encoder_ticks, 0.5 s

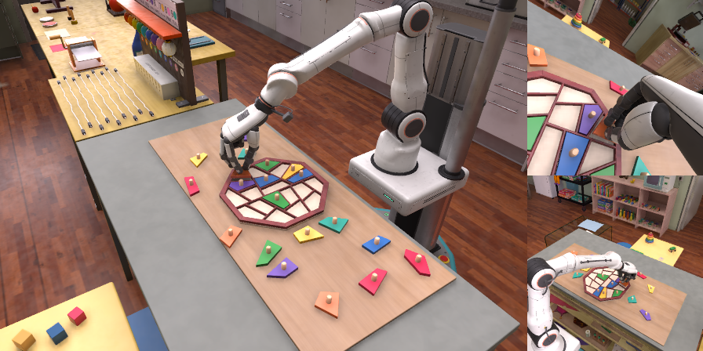R joints 13 3 112 -14 31 1, 630 -123 64, 0 0 -100, 95 -31 1, 1, tips 22 55 177, 34 76 179, 9 78 178, -14 59 86, -30 57 78. Torso joints 376. Base. Camera 1097 796 797, -41 -69 -60, -85 52 -1
2199,2085,3327,1887,2406,2060,1,22,55,177,34,76,179,9,78,178,-14,59,86,-30,57,78,376,0,0,2048

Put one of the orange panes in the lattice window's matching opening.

2201,2090,3326,1913,2408,2012,0,23,60,176,34,73,178,9,75,176,-14,58,86,-29,57,79,376,0,0,2048
